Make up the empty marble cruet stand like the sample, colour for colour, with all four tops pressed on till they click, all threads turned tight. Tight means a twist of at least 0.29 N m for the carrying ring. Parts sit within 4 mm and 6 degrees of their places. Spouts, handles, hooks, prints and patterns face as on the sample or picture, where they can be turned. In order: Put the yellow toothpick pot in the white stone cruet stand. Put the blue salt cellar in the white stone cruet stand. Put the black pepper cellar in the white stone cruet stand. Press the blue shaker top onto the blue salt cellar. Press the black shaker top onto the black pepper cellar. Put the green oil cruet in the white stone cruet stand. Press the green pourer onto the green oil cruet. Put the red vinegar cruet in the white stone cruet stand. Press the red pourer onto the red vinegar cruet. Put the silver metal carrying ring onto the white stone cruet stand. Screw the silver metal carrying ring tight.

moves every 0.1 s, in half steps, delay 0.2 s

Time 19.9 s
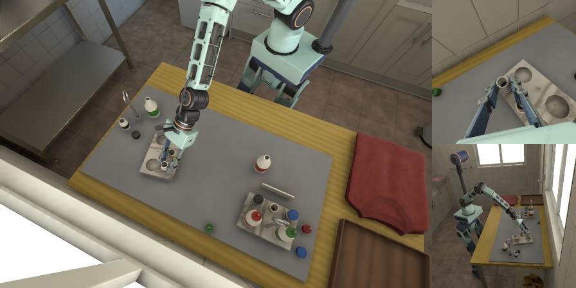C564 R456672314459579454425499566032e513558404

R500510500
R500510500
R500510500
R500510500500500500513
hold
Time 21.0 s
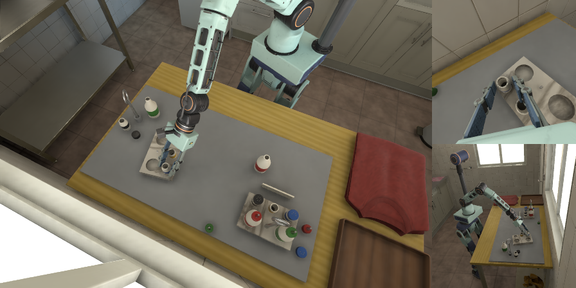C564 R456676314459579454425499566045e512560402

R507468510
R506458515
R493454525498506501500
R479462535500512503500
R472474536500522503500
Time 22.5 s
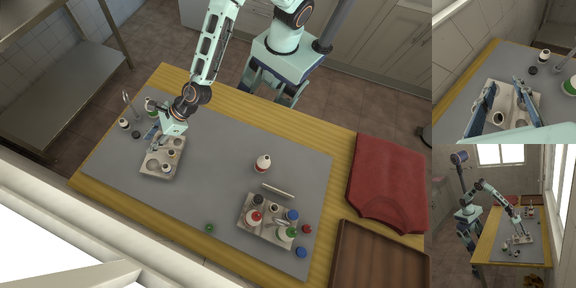C564 R440663333433572481472499596045e520553401

R467500529500536507500e487528482
R465498531500536507500
R467498529502536506500
R465498531503538508500
R464500529503536508500
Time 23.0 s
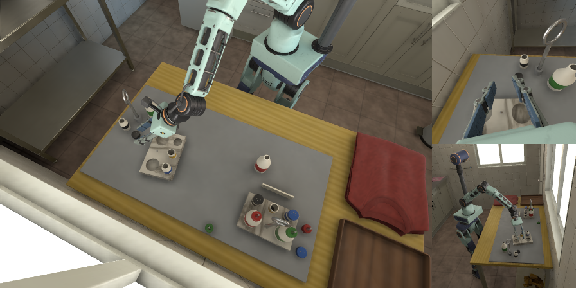C564 R431662341427568504506500600045e517560396

R466500528503536508500
R467498529502536506500
R467500529500536507500
R467502529502534509500
R467506527502528506500
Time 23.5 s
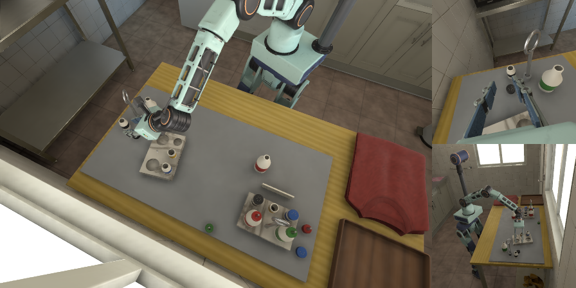C564 R421662349430564531540499592045e513572389

R469510525502520503500
R469518525502512503500
R475524521
R484520515
R490512507
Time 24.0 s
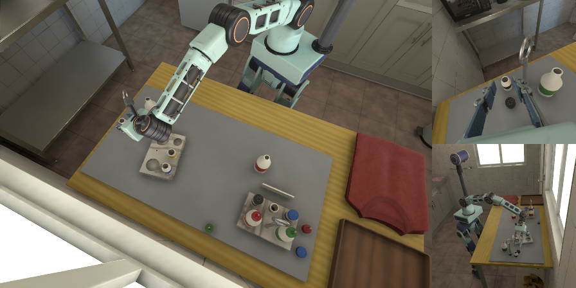C564 R413664356437561548560500580045e509588385

hold
hold
hold
R498506501
R495514504
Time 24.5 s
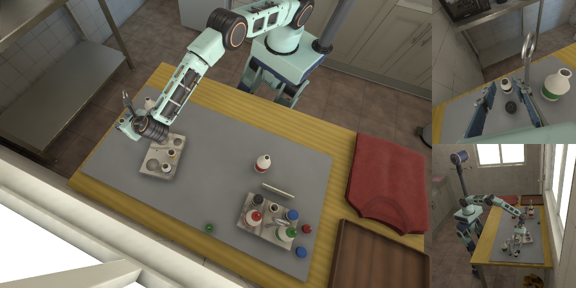C564 R410667358436560548560500580045e508591386

R489528508
R484538512
R482544513
R484540512
R489530508
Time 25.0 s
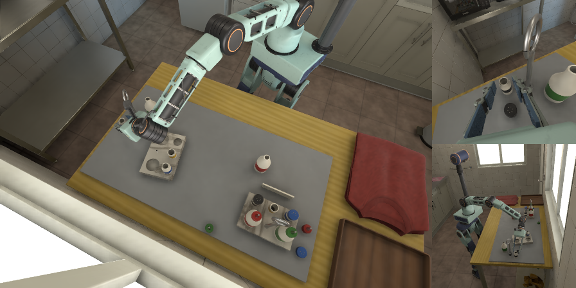C564 R408674360436560548560500580045e506595386

R494520505
R497508502
hold
hold
R500500500500500500479
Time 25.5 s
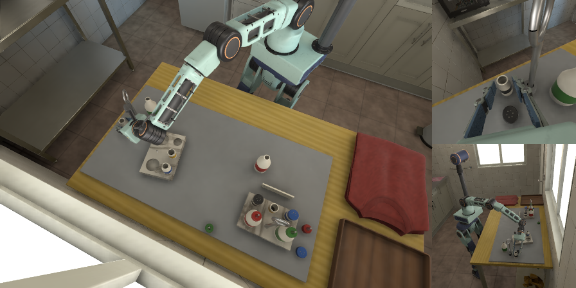C564 R405680362436560548560500580045e505601386

hold
hold
hold
hold
hold
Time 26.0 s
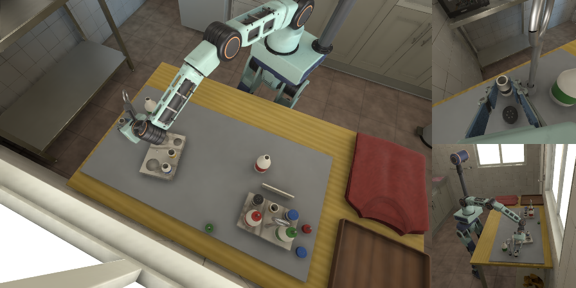C564 R405680362436560548560500580033e505601386

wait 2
R500492500
R502482499
R505468494
R510458487498498501500
R515462479500490500500
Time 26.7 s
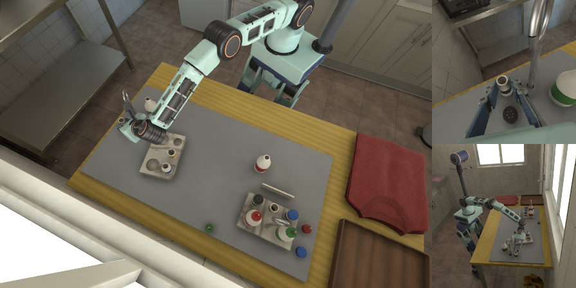C564 R406678362436560548560500580032e505599386

R518472474500478500500e510434513
R522484469500470500500
R525488469499464498500
R526490468499464498500
R529492469500464500500
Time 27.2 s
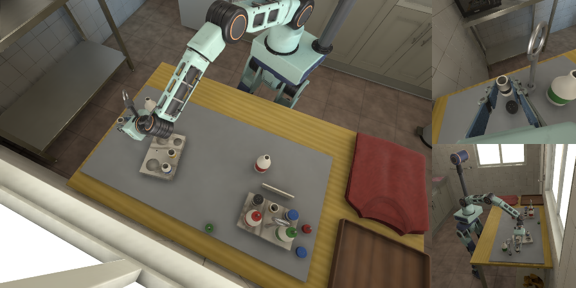C564 R410670356429560538548501588032e508585388

R531494472500464500500
R534496475500462500500
R533494481500464500500
R537494483500464497500
R548494484500464497500
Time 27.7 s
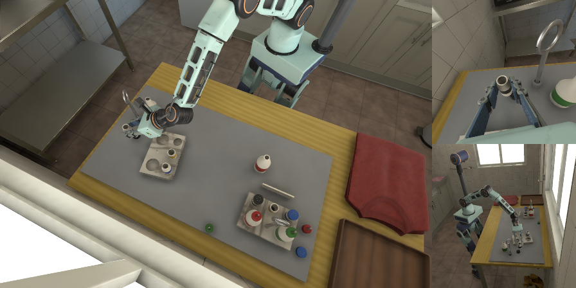C564 R418668348420559511514501599032e515568391

R554494490500464500500
R560496490500464500500e511458532
R560496493502464499500
R561494495502462499500
R562494496500462500500
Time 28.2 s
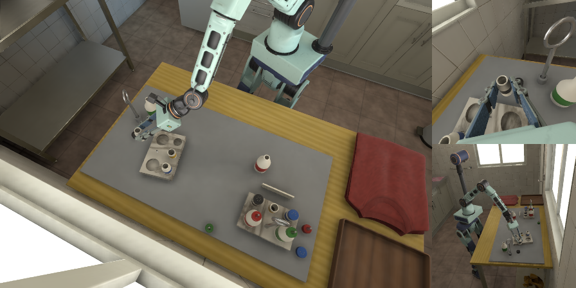C564 R431667344421560484480500598032e520556397

R562496499500464500500
R562498499500464500500
R552498499500468500500
R544502499500472500500e477496549
R542504499500476500500e455508573
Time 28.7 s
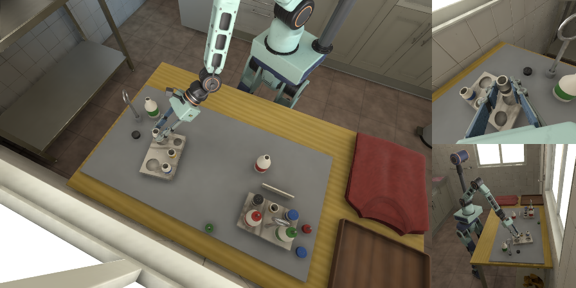C564 R448666344431560459449499586032e519548409

R544504499500480500500e449518575
R546508501498486501500e457520557
R534520499e466526528
R520528500e470530513
R507522500e478524507
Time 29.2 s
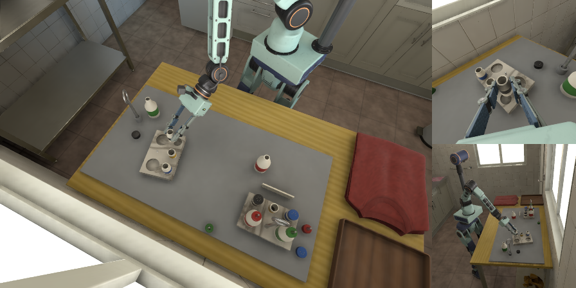C564 R461667344440560447433498574032e510550425

R502512499
R498506501500498500500
hold
hold
hold
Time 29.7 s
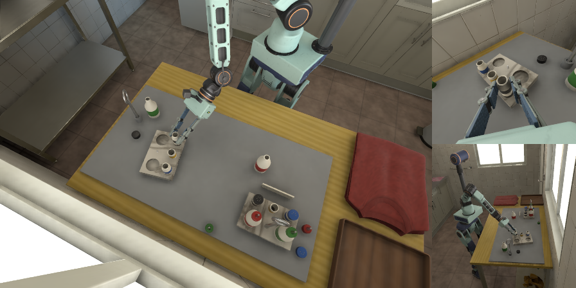C564 R463672344441559446432498573032e505555427

hold
R500502500
R500504500e491508504
R500508500e486514508
R498510501e486514508
R500510500e488516507
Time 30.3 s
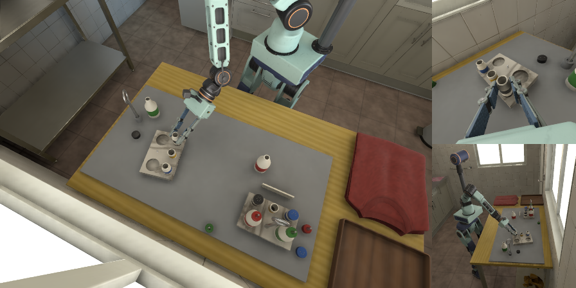C564 R463672344441560446431498573032e504556427

R500510500e488514507
R500512500e488516507
R500510500e488516507
R500510500e488516507
R501510502500500500512e488514507
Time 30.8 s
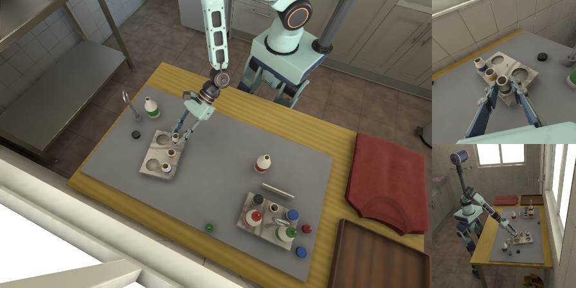C564 R463675344441560446432498573032e500560429

Re492510506
hold
R502500499
hold
hold
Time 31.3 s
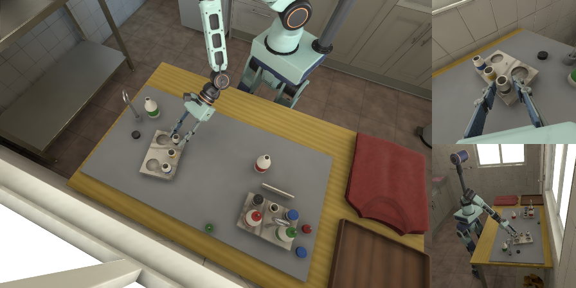C564 R463677344441559446432498573044e498562431

hold
R502494503
R506484505
R513468510
R518456511
R535448497
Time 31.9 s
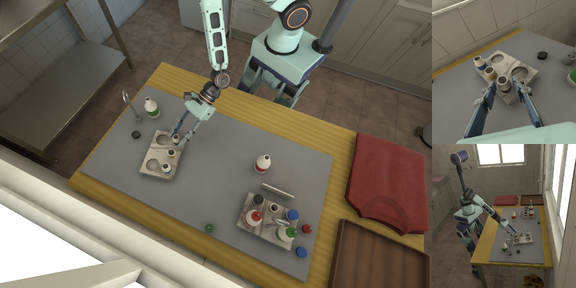C564 R464675345441560446432498573044e499561431

R551446475
R565448454502498499500
R576452441502494499500
R577456436502492499500
R576460434500492497500e543474468
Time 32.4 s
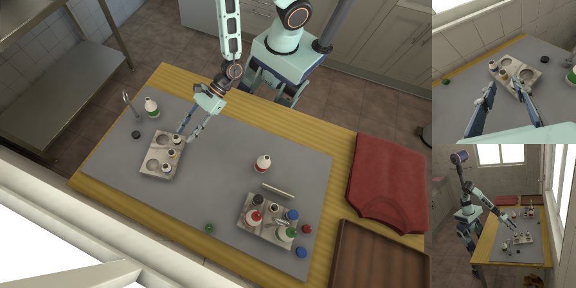C564 R475662341441560445431498572044e511548428

R578462430500490497500
R576464431500490497500
R573464431502492499500
R575464430500492497500
R576464428500490497500e533494471
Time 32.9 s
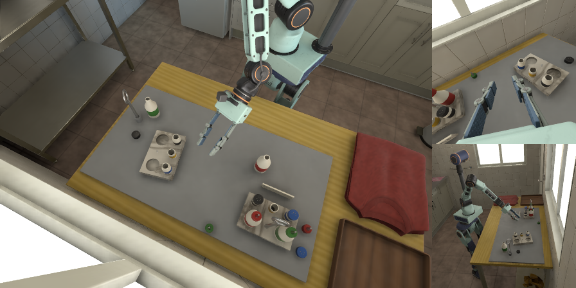C564 R496651323447561442425499567044e523540419

R576464431500490497500e526498471
R576464431500492497500e526498468
R576464431502492499500e525502467
R575464430
R575464430500496500500
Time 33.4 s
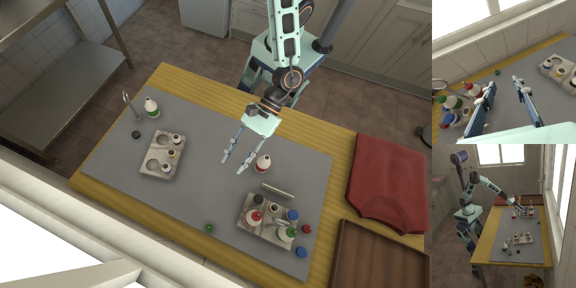C564 R517641303453563438421500561044e533538410

R576466431502496499500
R578464430
R576464428e519526449
R575466430500498500500e520532446
R575468430502498499500
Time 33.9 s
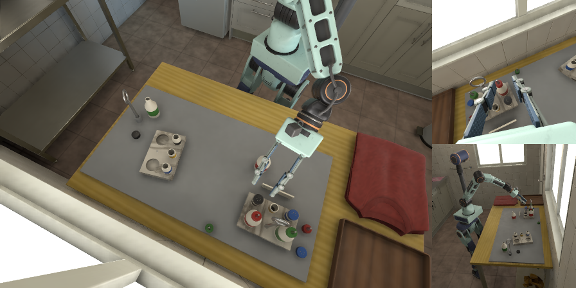C564 R538631284456565438418500558044e540541398

R576470431502498499500
R576482428
R575498427500498500500
R575524430e546564431
R567550436500498500500
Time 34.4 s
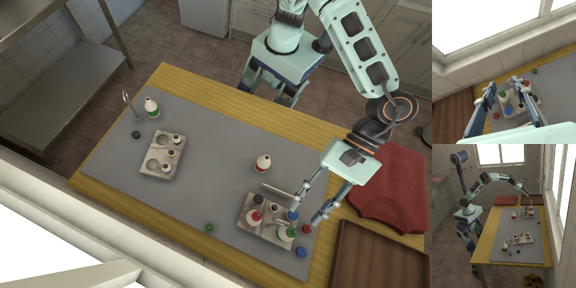C564 R558623265457566439418499557044e548551382

R551574448
R539588459
R525598469
R516604478497498500500e515564469
R509608486e508562474
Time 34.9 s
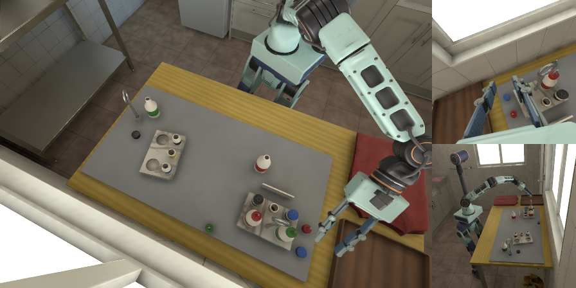C564 R575638249457567440418499557044e561570365

R503604490e507556480
R501594494e507552482
R500586497e506550485
R499566498
R499548498
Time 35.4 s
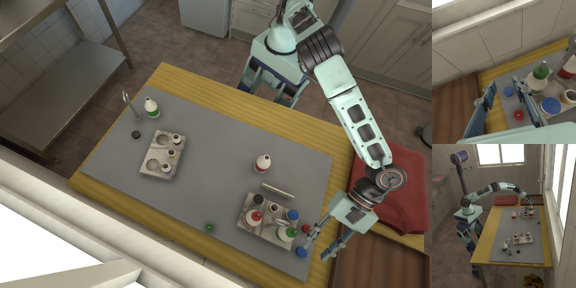C564 R577666245458567439417499556044e565586358

R499530498
R500518500
hold
hold
hold
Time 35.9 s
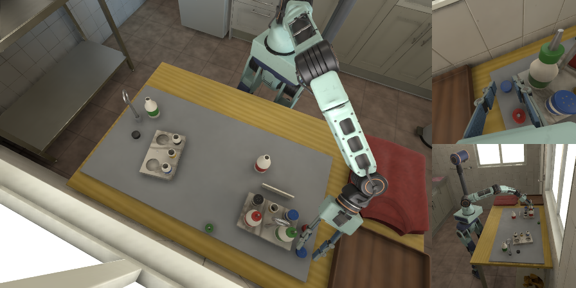C564 R577678245458567438417500556044e567594356

R499506498
R498512497
R495522494
R493526490
R494524492
R496516495
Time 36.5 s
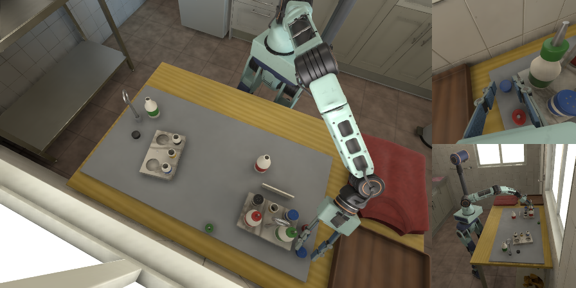C564 R576680244458567438417500556044e567596356

hold
hold
R500500500500500500477
hold
hold
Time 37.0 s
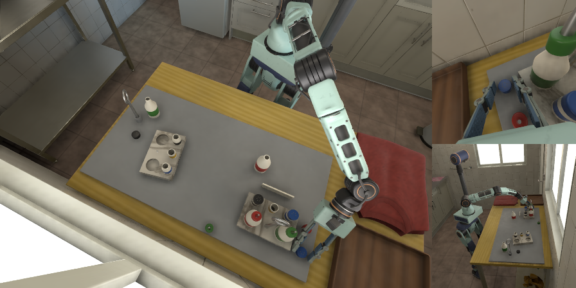C564 R575684243458567438417500556044e568599355

hold
hold
hold
hold
hold
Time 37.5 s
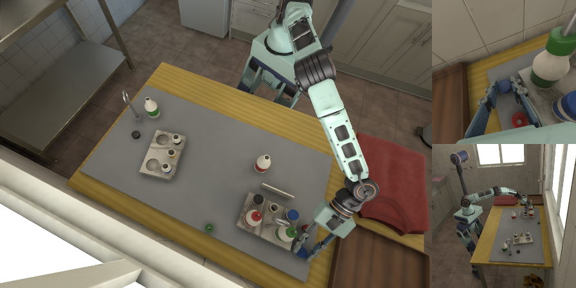C564 R575684243458567438417499556033e568599355

R500490500
R500480500
R499462498
R499448498e488470507
R500426500e484460509
R497410500
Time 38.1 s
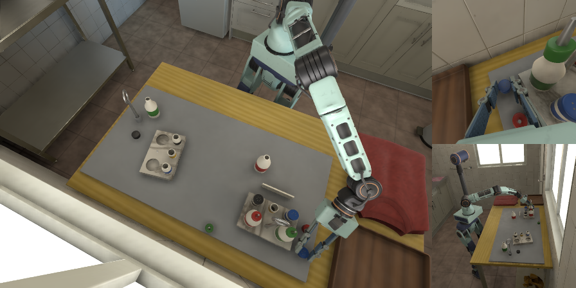C564 R575680243458566438417500556033e567596356

R496398501
R493390500
R485388504
R478390507e477448522
R464394509
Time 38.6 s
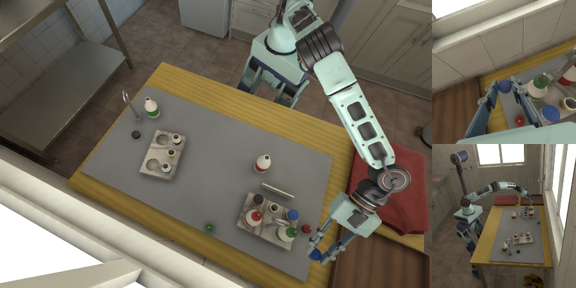C564 R574655243458567438417500556033e564582360

R451406511
R433420517500506500500
R415438523500510500500
R400470527500512500500
R397498529500512500500e447482526
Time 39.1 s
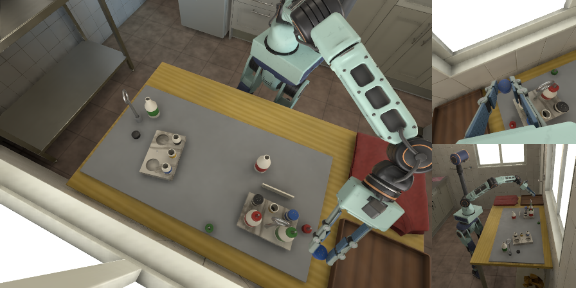C564 R563629246457567439418500557033e556568367

R394518531501512502500e446490525
R397528532500512500500e451492524
R399532535500512500500e455492526
R398534541500512500500e455492526
R402534545500510500500e456492528
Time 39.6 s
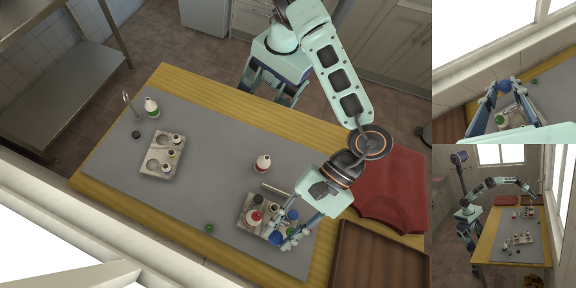C564 R536628254451567444425500566033e543562375

R407532549500510500500e458492531
R408532553502512499500
R408532558502514499500
R411532561500514500500
R413532564501514502500e468492531
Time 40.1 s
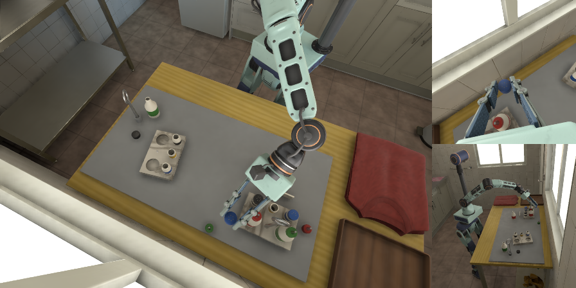C564 R509637267445567449432500573033e531560383

R418530568501514502500e467494532
R418532574500514500500
R419530575500514500500
R424530572502514499500
R428532568502512499500e474500529
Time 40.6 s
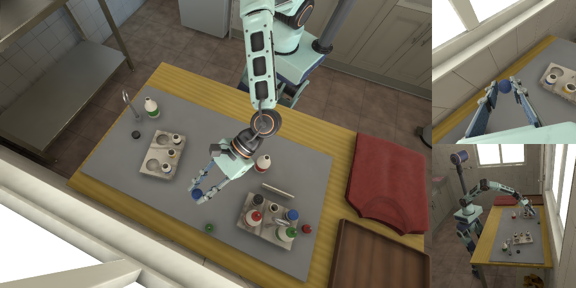C564 R486646285439566456442500581033e523557392

R433530564501512502500e473504527
R440530560501512502500
R448528551500510500500
R458524541
R465524536
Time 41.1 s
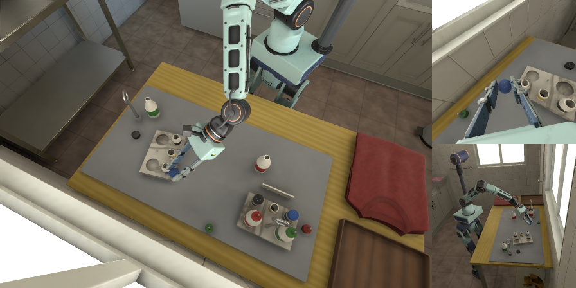C564 R467654304434566464451499587033e517557400

R470522527
R477522519
R486520515
R493520508
R498516504
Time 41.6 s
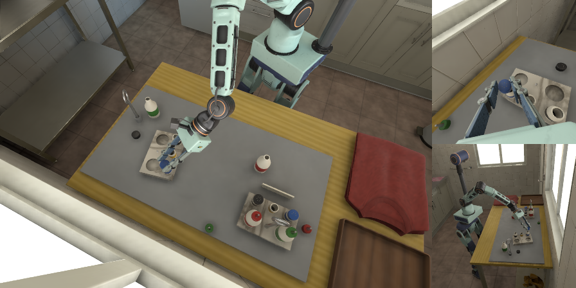C564 R457660312434566465453500588033e513558403

R500512500
R500508500
hold
R500502500
hold
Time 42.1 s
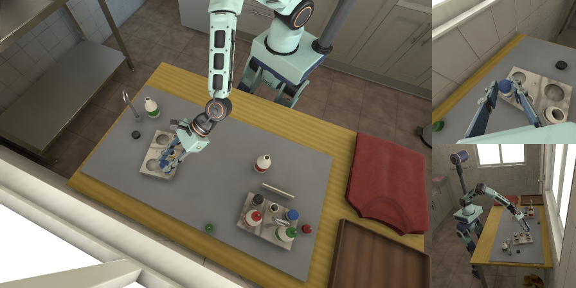C564 R456664313434566465453500588033e511560403

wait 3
R500502500
R500506500e493506500
R500508500e491508502
R498508501
R500508500
R500508500
